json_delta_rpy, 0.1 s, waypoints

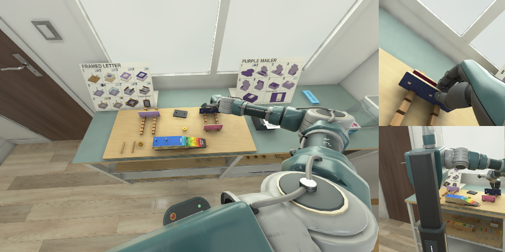R 594 -337 863, 21 -2 -98, 95 -25 21, 0, tips 15 40 125, 21 54 125, 4 54 125, -13 55 122, -27 51 109. Base. Head -18 56. Camera 121 -28 1466, 53 -17 -83, -31 -95 0

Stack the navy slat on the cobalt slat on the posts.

{"arm": {"position": {"x": -0.3, "y": 0.2, "z": 42.8}, "rotation": {"roll": 0.4, "pitch": 6.8, "yaw": 7.2}, "thumb": {"thumb_x": 1.9, "thumb_y": 16.4, "thumb_z": -6.4}, "index": {"index_x": -0.4, "index_y": -7.2, "index_z": -2.8}, "middle": {"middle_x": 0.3, "middle_y": -3.5, "middle_z": -1.7}, "ring": {"ring_x": 0.5, "ring_y": -3.9, "ring_z": -0.8}, "little": {"little_x": 0.1, "little_y": 0.0, "little_z": 0.0}}, "base": {"forward": -0.6, "left": 0.0, "turn_left": 0.0}, "head": {"pan": 0.6, "tilt": -0.1}}
